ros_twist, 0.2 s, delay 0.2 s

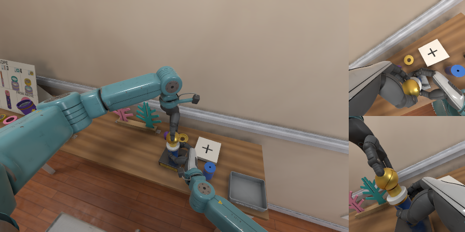R 457 132 866, 31 87 -37, 94 -34 0, 35, tips 17 23 124, 23 73 125, 5 73 125. L 465 138 957, -58 -14 -80, -78 -19 60, 40, tips 15 -20 124, 21 -75 126, 4 -75 126. Base. Camera 127 25 1422, 67 22 -71, 31 -95 0

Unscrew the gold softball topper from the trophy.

right_twist: {linear: {x: 0.000, y: 0.000, z: 0.000}, angular: {x: 0.00, y: 0.00, z: 0.00}}
right_gripper: {position: 0.020}
right_thumb: {thumb_x: 0.000, thumb_y: 0.000, thumb_z: 0.000}
right_index: {index_x: 0.000, index_y: 0.000, index_z: 0.000}
right_middle: {middle_x: 0.000, middle_y: 0.000, middle_z: 0.000}
left_twist: {linear: {x: -0.007, y: 0.004, z: 0.006}, angular: {x: -0.02, y: 0.03, z: 2.18}}
left_gripper: {position: 0.025}
left_thumb: {thumb_x: 0.000, thumb_y: -0.009, thumb_z: -0.005}
left_index: {index_x: -0.001, index_y: 0.005, index_z: 0.000}
left_middle: {middle_x: -0.001, middle_y: 0.005, middle_z: 0.003}
cmd_vel: {linear: {x: 0.000, y: 0.000}, angular: {z: 0.00}}
